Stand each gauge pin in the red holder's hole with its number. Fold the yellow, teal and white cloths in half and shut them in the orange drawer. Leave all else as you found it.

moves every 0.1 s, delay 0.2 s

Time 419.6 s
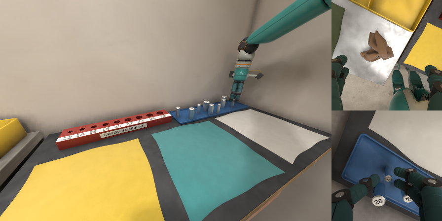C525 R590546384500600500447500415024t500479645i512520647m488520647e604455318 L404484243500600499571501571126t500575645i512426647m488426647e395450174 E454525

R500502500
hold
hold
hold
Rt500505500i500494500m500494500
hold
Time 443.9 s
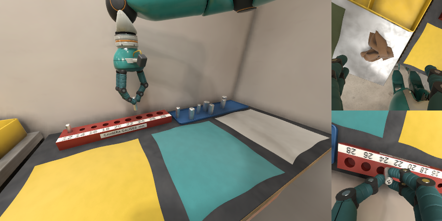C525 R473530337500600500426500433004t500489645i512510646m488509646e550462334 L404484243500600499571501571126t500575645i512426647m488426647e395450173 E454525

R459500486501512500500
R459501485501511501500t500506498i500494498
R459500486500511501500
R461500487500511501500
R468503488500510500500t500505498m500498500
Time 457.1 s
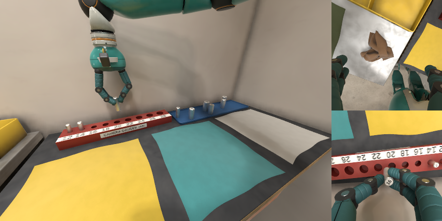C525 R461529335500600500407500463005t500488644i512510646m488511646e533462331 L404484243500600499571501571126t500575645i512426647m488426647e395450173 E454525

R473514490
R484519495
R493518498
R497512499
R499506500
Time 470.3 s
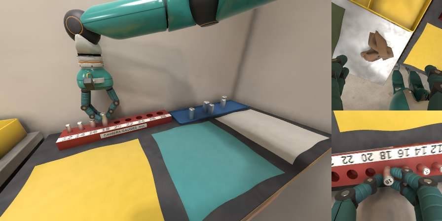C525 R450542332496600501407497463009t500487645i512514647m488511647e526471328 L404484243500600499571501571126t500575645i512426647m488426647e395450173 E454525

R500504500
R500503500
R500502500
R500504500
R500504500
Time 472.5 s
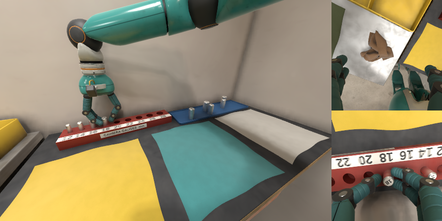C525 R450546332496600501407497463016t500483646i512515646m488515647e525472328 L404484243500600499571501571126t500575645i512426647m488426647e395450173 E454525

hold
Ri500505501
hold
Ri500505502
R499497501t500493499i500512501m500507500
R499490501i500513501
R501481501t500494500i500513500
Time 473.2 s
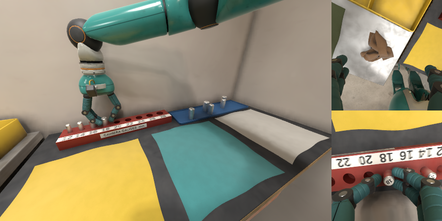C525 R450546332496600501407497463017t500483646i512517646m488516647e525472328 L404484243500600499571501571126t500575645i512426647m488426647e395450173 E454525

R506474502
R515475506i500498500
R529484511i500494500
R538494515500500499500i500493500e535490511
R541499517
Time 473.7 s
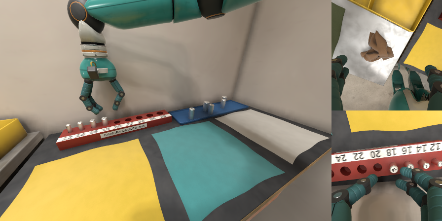C525 R454535334496600501407497463033t500476646i512529647m488522647e529467330 L404484243500600500571501571126t500575645i512426647m488426647e395450173 E454525

R540499516
R541500516
R541501516499500499500
R541500517
R540500517
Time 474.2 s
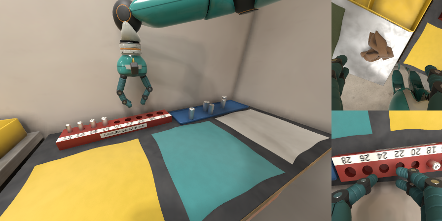C525 R477534343497600501407498463030t500476646i512523647m488522647e550463334 L404484243500600500571501571126t500575645i512426647m488426647e395450173 E454525

R540500516e534492497
R541500516
R541500516500500499500
R541501516
R541500517
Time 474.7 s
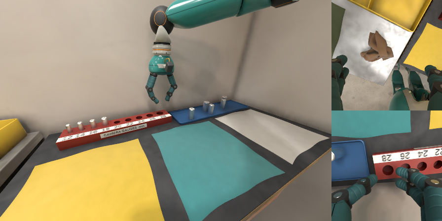C525 R500534352497600501407498463030t500476646i512523647m488522647e571460333 L404484243500600500571501571126t500575645i512426647m488426647e395450173 E454525

R541500517
R541500516
R541500516500501499500
R540500516
R540500517
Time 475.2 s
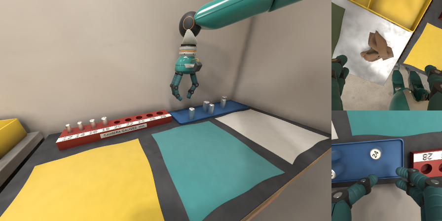C525 R523534361498600501407499463030t500476646i512523647m488522647e587457328 L404484243500600500571501571126t500575645i512426647m488426647e395450173 E454525

R541500517
R541500516
R540500516500500499500
R540500516
R540500516
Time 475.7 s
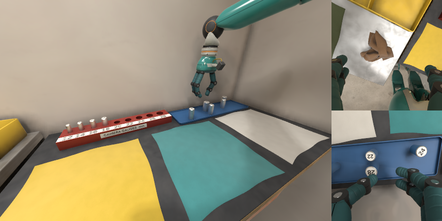C525 R545534370499600501407499464030t500476646i512523647m488522647e599454322 L404484243500600500571501571126t500575645i512426647m488426647e395450173 E454525

R540500516
R540502516
R537505515
R529510513
R521512509
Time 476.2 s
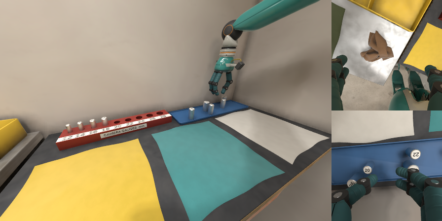C525 R567535379499600500407500464030t500476646i512523647m488522647e604452318 L404484243500600500571501571126t500575645i512426647m488426647e395450173 E454525

R513510505
R507506503
hold
hold
hold
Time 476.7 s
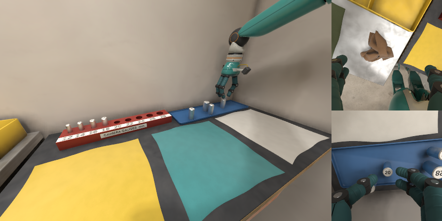C525 R576540382500600501407500464030t500476646i512523647m488522647e605453318 L404484243500600499571501571126t500575645i512426647m488426647e395450173 E454525

R500502500t500502500i500498500m500499500
R500504500t500506498i500496499m500496499
R500507500t500502499i500498499m500498499
R500509500t500506499i500495499m500495499
R500510500t500501500i500499500m500499500
R500511500t500505499i500496499m500497499
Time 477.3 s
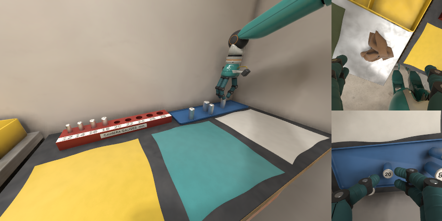C525 R576542382500600501407500464024t500479645i512520646m488520646e604454318 L404484243500600499571501571126t500575645i512426647m488426647e395450173 E454525

R500510500t500498501i500501501m500501501
R500508500
R500505500e496500503 Le500500501
R500503500
R499501501500500500500
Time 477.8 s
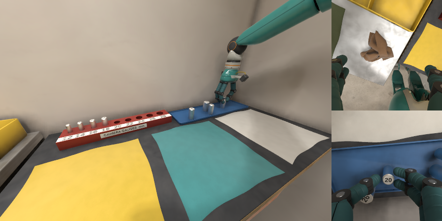C525 R576547382500600500407500464022t500480645i512519647m488519647e603456319 L404484243500600499571501571126t500575645i512426647m488426647e395450173 E454525

R500501500
hold
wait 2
Rt500504500i500495500m500496500
Rt500505500m500495500
Rt500505500i500494500m500495500
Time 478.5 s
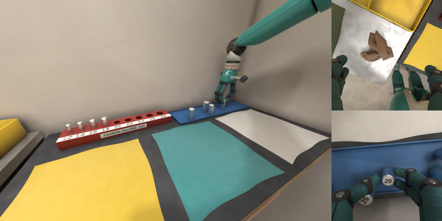C525 R576548382500600500407500464023t500480645i512520647m488520647e602456320 L404484243500600499571501571126t500575645i512426647m488426647e395450173 E454525

Rt500502499i500498499m500498499
Rt500506498i500495498m500496498
Rt500509496i500492497m500494497
Rt500505498i500495498m500497499
Rt500505498i500494498m500496499
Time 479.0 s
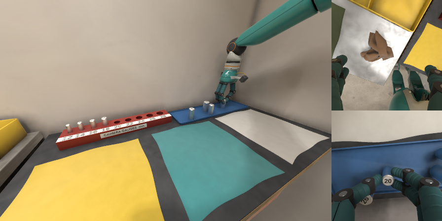C525 R576548382500600500407500464013t500485645i512515646m488514646e602456320 L404484243500600499571501571126t500575645i512426647m488426647e395450173 E454525

Rt500506498i500493498m500496499
Rt500507498m500495499
Rt500507497
Rt500508497i500492497
Rt500509497m500495498
R500499500m500494498
R500492500i500491497
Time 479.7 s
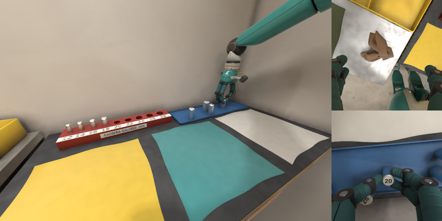C525 R576548382500600500407500464011t500486645i512514647m488513646e602456320 L404484243500600499571501571126t500575645i512426647m488426647e395450173 E454525

R500484500t500509496
R500474500m500494498
R498467499t500510496i500490497m500493498
R490466495t500511495i500489496m500492497
R479471491
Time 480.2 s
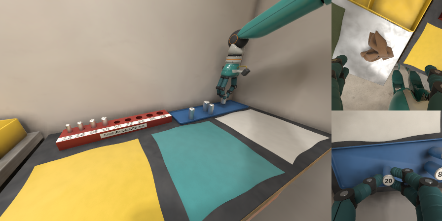C525 R576539382500600501407500464010t500486645i512514647m488512646e604454318 L404484243500600499571501571126t500575645i512426647m488426647e395450173 E454525

R468483487m500493497
R461494485
R459500484
R459501483
R459500483
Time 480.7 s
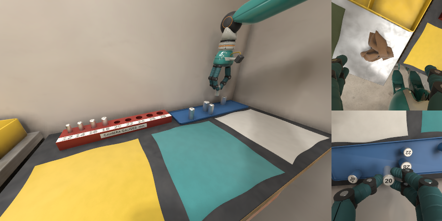C525 R561529376500600501407500464010t500486645i512514647m488512646e604450317 L404484243500600499571501571126t500575645i512426647m488426647e395450173 E454525

R458500483
R458500484
R459500484e480503512
R459500483
R459500483
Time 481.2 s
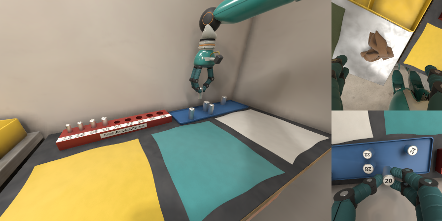C525 R538529367500600500407500464010t500486645i512514647m488512646e597453322 L404484243500600499571501571126t500575645i512426647m488426647e395450173 E454525

R459500483
R459500484
R459500484
R458500483
R458500483e468503508
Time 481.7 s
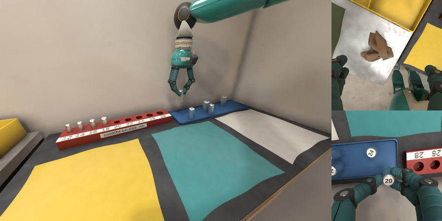C525 R517529359500600500407500464010t500486645i512514647m488512646e585456329 L404484243500600499571501571126t500575645i512426647m488426647e395450173 E454525

R459500484
R459499484500499501500
R459501483
R459500483
R459500484
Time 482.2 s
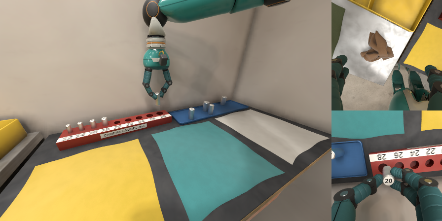C525 R492530349499600500407499463010t500486645i512514647m488512646e567459334 L404484243500600499571501571126t500575645i512426647m488426647e395450173 E454525

R459499484
R460500483e462502496
R459502483e461502494
R461505485e463505493
R472514490e473509494
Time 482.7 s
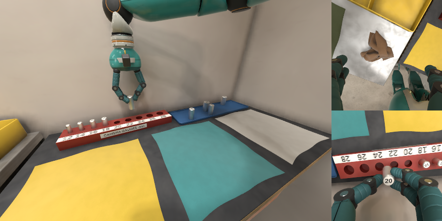C525 R469530340499600500407499463010t500486645i512514647m488512646e546462334 L404484243500600499571501571126t500575645i512426647m488426647e395450173 E454525

R484520495
R493518498t500510496
R497512499
R499506500
hold
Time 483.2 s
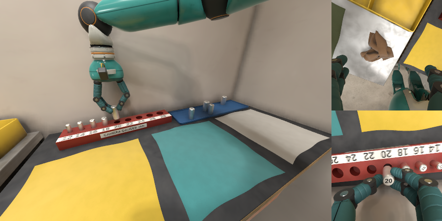C525 R458537336499600500407499463010t500486645i512514647m488512646e532467331 L405484243500600499571501571126t500575645i512426647m488426647e395450173 E454525

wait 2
R501500500
R501502500499500501500
R500503501499501502500
R500503501499501502500
R501502501
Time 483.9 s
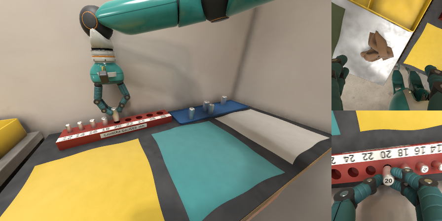C525 R458539336499600499407498463010t500486645i512514647m488512646e533468331 L404484243500600499571501571126t500575645i512426647m488426647e395450173 E454525

R501503500
R500503500
R500503500
R500503500
R500504500
